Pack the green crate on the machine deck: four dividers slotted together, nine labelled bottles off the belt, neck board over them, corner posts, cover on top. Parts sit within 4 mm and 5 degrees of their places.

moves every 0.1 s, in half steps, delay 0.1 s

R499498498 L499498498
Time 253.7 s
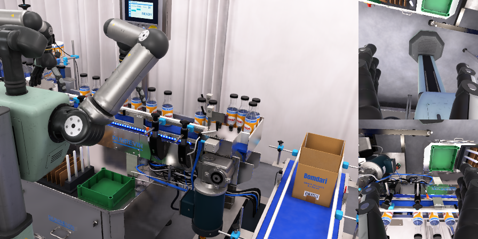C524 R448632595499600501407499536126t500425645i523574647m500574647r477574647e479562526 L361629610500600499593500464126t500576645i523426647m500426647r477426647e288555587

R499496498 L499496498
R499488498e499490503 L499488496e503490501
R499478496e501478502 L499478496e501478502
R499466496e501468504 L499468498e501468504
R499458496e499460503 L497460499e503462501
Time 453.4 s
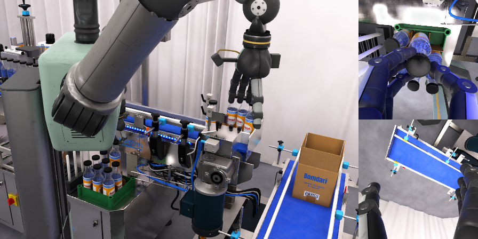C524 R541579442500600501491499600126t500425645i523574647m500574647r477574647e493510383 L422720659490599509589513456034t500527644i523488647m500475646r477489646e429576626

L501506496
L497506497499500498500
L496502499
hold
hold
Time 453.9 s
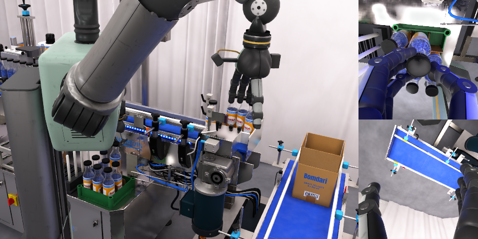C524 R541579442500600501491499600126t500425645i523574647m500574647r477574647e493510383 L422722659491599509589512456034t500527644i523488647m500475646r477489646e429578626

hold
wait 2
L492504501499500496500
L484510501498500494500
L479514501497500492500
L480518503497500491500
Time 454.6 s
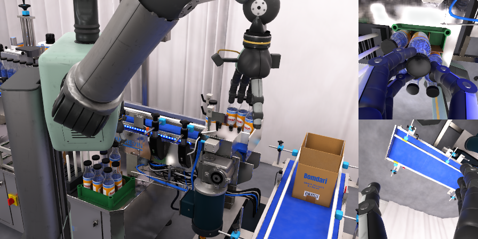C524 R541579442500600501491499600126t500425645i523574647m500574647r477574647e493510383 L421724659493599508589510456034t500527644i523488647m500475646r477489646e429580625

L484524503497500492500
L490530501498500494500
L496540501499500498500
L501548502
L502542499
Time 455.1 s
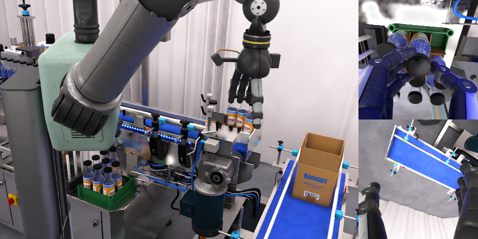C524 R541579442501600501491499600126t500425645i523574647m500574647r477574647e493510383 L418732660498600505590504456034t500527644i523488647m500475646r477489646e430591624

L499528498
L499512498
hold
hold
hold
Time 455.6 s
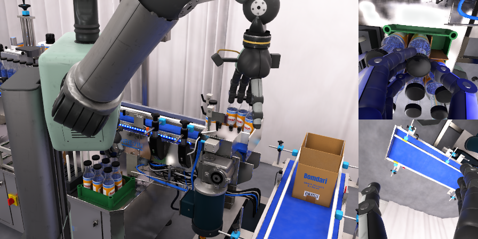C524 R541579442500600501491499600126t500425645i523574647m500574647r477574647e493510383 L418740660498600505590504456034t500527644i523488647m500475646r477489646e431599622

hold
hold
L498496501
hold
hold
L497498499
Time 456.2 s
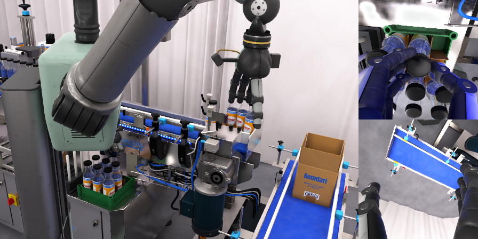C524 R541579442500600501491499600126t500425645i523574647m500574647r477574647e493510383 L418739660498600506590504456034t500527644i523488647m500475646r477489646e431599622

hold
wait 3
L497498497
L496500495
L499502496
L499502498
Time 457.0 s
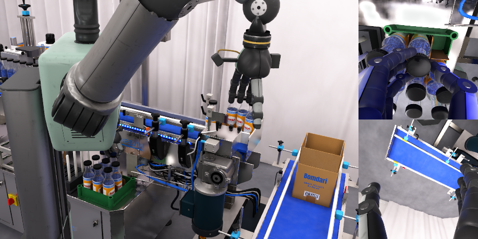C524 R541579442500600501491499600126t500425645i523574647m500574647r477574647e493510383 L417740660498600506590504456034t500527644i523488647m500475646r477489646e431600622

hold
L499498496499500498500
hold
hold
L499494498
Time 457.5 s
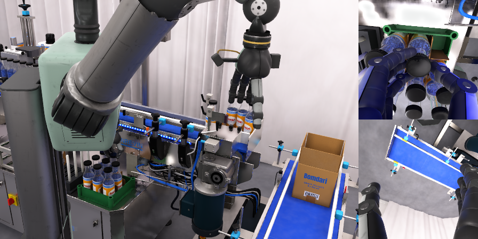C524 R541579442500600501491499600126t500425645i523574647m500574647r477574647e493510383 L417740660499600505590504456034t500527644i523488647m500475646r477489646e431600622

L499490498
L498490501
hold
hold
hold
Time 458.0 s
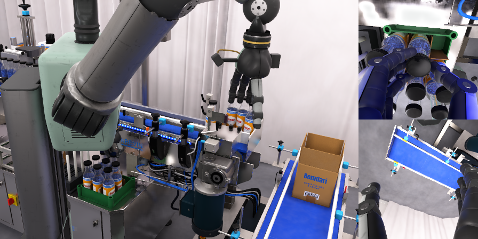C524 R541579442500600501491499600126t500425645i523574647m500574647r477574647e493510383 L418740660499600505590503456034t500527644i523488647m500475646r477489646e431599622

hold
L499498496
L499500496498500501500
L499502496
L499502498
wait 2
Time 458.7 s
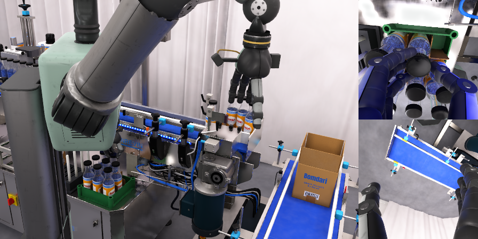C524 R541579442500600501491499600126t500425645i523574647m500574647r477574647e493510383 L418740660498600504590503456034t500527644i523488647m500475646r477489646e431600622

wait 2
L497498499t500489497i500506498m500508498r500506498
Lt500500501i500501500m500501500r500501500
Lt500501500i500499500m500499500r500499500
hold
Li500499500m500499500r500499500
Lt500500499m500499500r500499500
Lt500504500i500495500m500495500r500494500
L499498498t500509500i500488499m500491500r500487499
Li500486499m500493500r500482499
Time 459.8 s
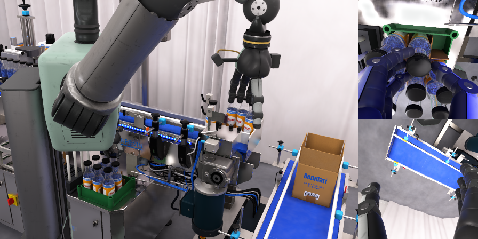C524 R541579442500600501491499600126t500425645i523574647m500574647r477574647e493510383 L417740660498600504590503456040t500530644i523485647m500472647r477486647e431600622

Lt500504501i500486500m500496500r500484500
Li500492500r500492500
Lt500498500i500497500
Lt500497500
Lt500497500
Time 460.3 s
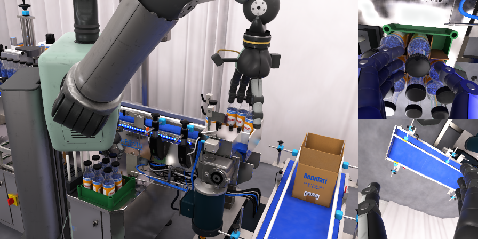C524 R541579442500600501491499600126t500425645i523574647m500574647r477574647e493510383 L418740660498600504590503456052t500535645i523469646m500466647r477469646e431600622

Lt500497500
hold
L499488498
L499470498
L501444496t500499500
L503416489
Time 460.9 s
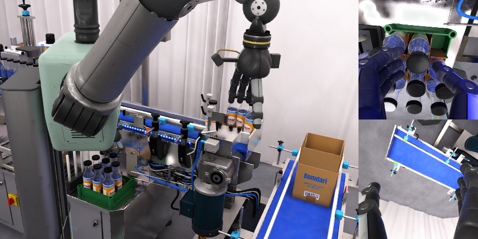C524 R541579442500600501491499600126t500425645i523574647m500574647r477574647e493510383 L418736660498600505590504456049t500533645i523469646m500466647r477469646e431597623

L510400480m500501500
L516396473501500497500m500502500
L522398470m500503500e469392496
L523398469501500497500m500503500
L524396471
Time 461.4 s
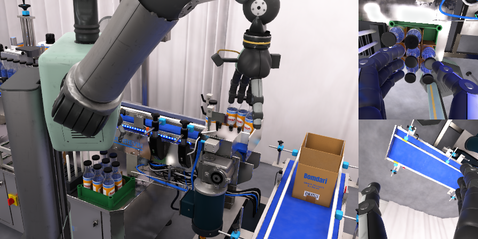C524 R541580442500600501491499600126t500425645i523574647m500574647r477574647e493510383 L423709654500600506590503456047t500532645i523469646m500468647r477469646e426568625

L523394480499502498500
L527396487
L534398493499500498500
L536398501
L537398509e487430462
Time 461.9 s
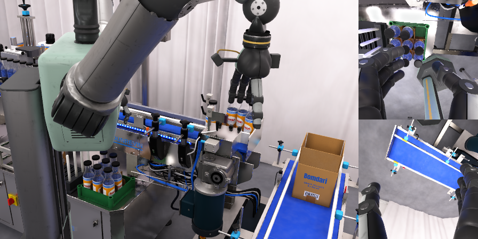C524 R541579442501600501491499600126t500425645i523574647m500574647r477574647e493510383 L431681651501600507589502455046t500532645i523469646m500469647r477469646e420541617

L539400515499500498500e492438463
L542404518e501444466
L550408517e510452472
L564416515
L579430510
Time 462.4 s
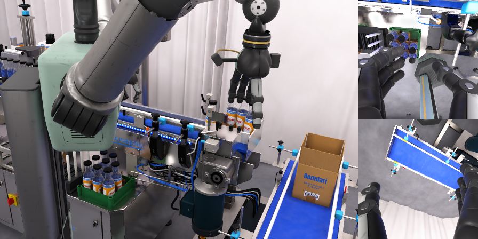C524 R541579442501600501491499600126t500425645i523574647m500574647r477574647e493510383 L444655655502600507589502455046t500532645i523469646m500469647r477469646e419524607

L590448504
L599466499
L604484495
L607494492
L604498489
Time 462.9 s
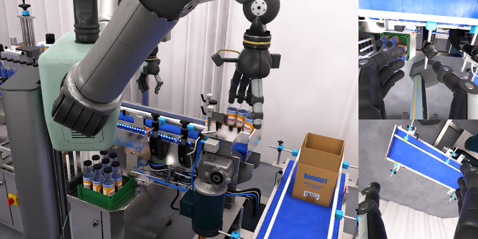C524 R541579442501600501491499600126t500425645i523574647m500574647r477574647e494510383 L471645656501600507589502455046t500532645i523469646m500469647r477469646e429521607

L606500488
L606500488
L606500488
L606500488
L606500488502500499500
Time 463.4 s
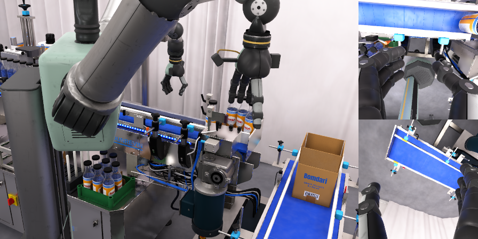C524 R541579442501600501491499600126t500425645i523574647m500574647r477574647e493510383 L500646654501600507589502455046t500532645i523469646m500469647r477469646e445528612

L606500488
L606500488
L608500487
L599500488
L590498487
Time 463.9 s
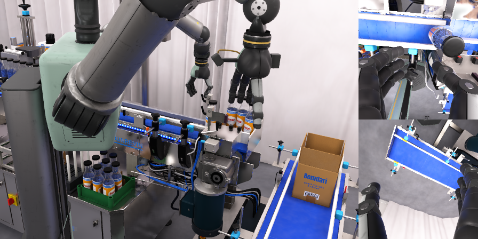C524 R541579442501600501491499600126t500425645i523574647m500574647r477574647e493510383 L530647652501600507589503455046t500532645i523469646m500469647r477469646e469535610

L572498489
L548498492
L524498496
L508496497
L499496498
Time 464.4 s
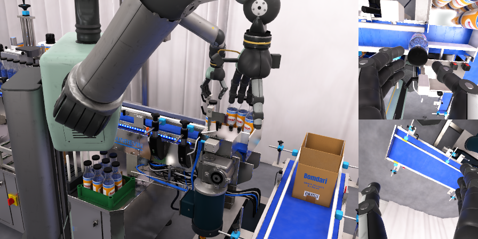C524 R541579442500600501491499600126t500425645i523574647m500574647r477574647e493510383 L545648650501600507589502455046t500532645i523469646m500469647r477469646e484540605

hold
hold
hold
hold
L496496495
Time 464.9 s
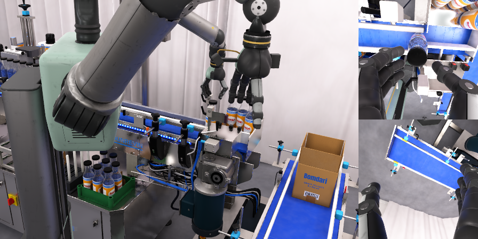C524 R541579442500600501491499600126t500425645i523574647m500574647r477574647e493510383 L545647650501600507589502455046t500532645i523469646m500469647r477469646e484540605

hold
hold
hold
hold
L497506499t500502500i500498500m500498500r500498500
L497516499t500504500i500496500m500496500r500496500
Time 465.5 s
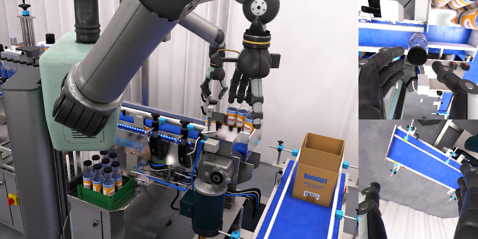C524 R541579442501600501491499600126t500425645i523574647m500574647r477574647e493510383 L545647650501600507589502455046t500532645i523469646m500469647r477469646e484540605

L497522499500498500500
L497524499
L497524499m500499500
L497524499
hold
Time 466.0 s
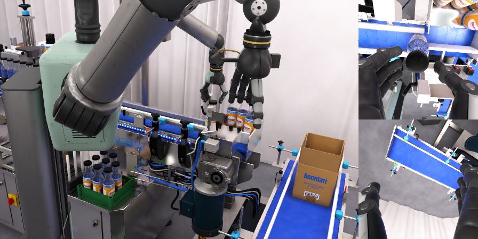C524 R541579442500600501491499600126t500425645i523574647m500574647r477574647e493510383 L545654650501600507590502456053t500536645i523466646m500466647r477466646e485544606

L497502497
hold
hold
Lt500498500i500502500m500502500r500501500
Lt500495500i500505500m500505500r500504500
hold
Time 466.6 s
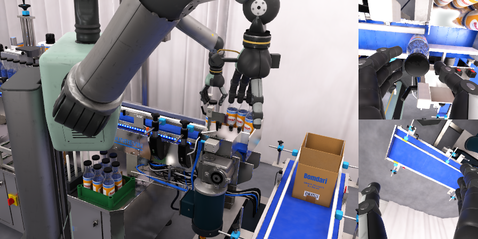C524 R541579442501600501491499600126t500425645i523574647m500574647r477574647e493510383 L545656650501600507590502456051t500535645i523467646m500466647r477466646e486545606

Lt500495500i500505500m500505500r500504500
Lt500495500i500505500m500505500r500504500
Lt500495500i500505500m500505500r500504500
Lt500495500i500505500m500505500r500504500
Lt500495500i500505500m500501500r500504500
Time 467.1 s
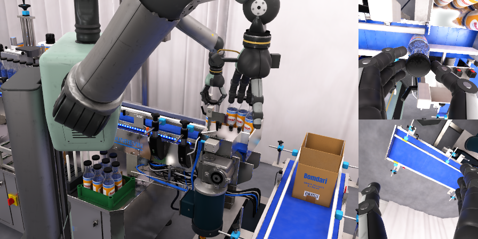C524 R541579442500600501491499600126t500425645i523574647m500574647r477574647e493510383 L545656650501600507590502456038t500529645i523474646m500473647r477472646e486545606

Lt500500499i500505501r500504501
Li500505500r500504500
Lt500501500i500505500r500504500
Li500506500r500505500
Li500505500m500501500r500505500
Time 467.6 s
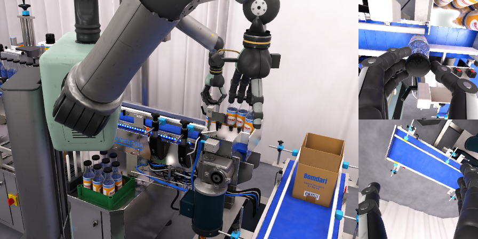C524 R541579442500600501491499600126t500425645i523574647m500574647r477574647e493510383 L545656650501600507590502456039t500529645i523481647m500472647r477477646e486545606

Li500506500r500505500
Li500506500r500505500
Li500506500r500505500
Li500501499r500505500
Lr500505500
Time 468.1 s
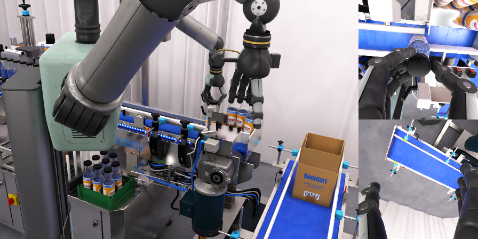C524 R541579442501600501491499600126t500425645i523574647m500574647r477574647e493510383 L545656650501600507590502456039t500529645i523487648m500473647r477485647e486545606

Lr500505500
Lt500494498i500505499m500503499r500502499
Lt500485495i500510497m500508498r500505497
Lt500481493i500511496m500510497r500507496
Lt500482495r500508497
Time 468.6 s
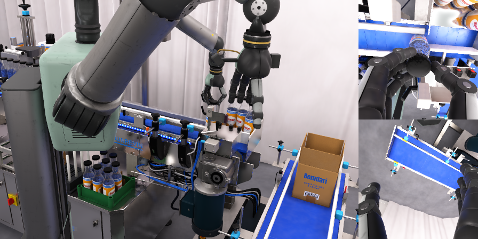C524 R541579442500600501491499600126t500425645i523574647m500574647r477574647e493510383 L545656650501600507590502456036t500528645i523488647m500474646r477487646e486545606

Lt500483495
Lr500508497
Lt500482495m500510498r500509497
Lt500482494i500510496
Lt500481494m500510497
L497492497i500511496m500511497
L497478497t500480493r500510496
L499458496
L499432496m500512497
